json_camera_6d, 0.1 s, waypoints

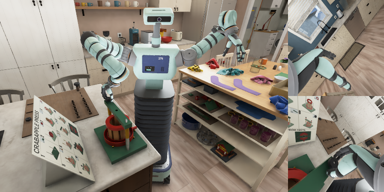R -196 15 851, -1 87 49, -75 -33 58, 42, tips 13 12 105, 17 67 106, 3 67 105. L 462 -205 820, -1 87 49, -38 -46 80, 81, tips 13 10 103, 18 -89 104, 3 -90 105. Base. Camera 644, 1 -87 -49
{"right": {"position": [-0.196, 0.015, 0.851], "rotation": [-0.663, 0.366, -0.653, -0.748, -0.331, 0.575], "gripper": 0.042, "thumb": [0.013, 0.012, 0.105], "index": [0.017, 0.067, 0.106], "middle": [0.003, 0.067, 0.105]}, "left": {"position": [0.462, -0.205, 0.820], "rotation": [-0.925, 0.179, -0.334, -0.379, -0.459, 0.804], "gripper": 0.081, "thumb": [0.013, 0.010, 0.103], "index": [0.018, -0.089, 0.104], "middle": [0.003, -0.090, 0.105]}, "base": [0.000, 0.000, 0.000]}

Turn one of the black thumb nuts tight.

{"right": {"position": [-0.197, 0.015, 0.850], "rotation": [-0.268, 0.474, -0.838, -0.963, -0.139, 0.230], "gripper": 0.043, "thumb": [0.013, 0.012, 0.105], "index": [0.018, 0.067, 0.106], "middle": [0.003, 0.067, 0.105]}, "left": {"position": [0.461, -0.205, 0.820], "rotation": [-0.929, 0.175, -0.325, -0.369, -0.460, 0.807], "gripper": 0.081, "thumb": [0.013, 0.010, 0.103], "index": [0.018, -0.089, 0.104], "middle": [0.003, -0.090, 0.105]}, "base": [0.000, 0.000, 0.001]}
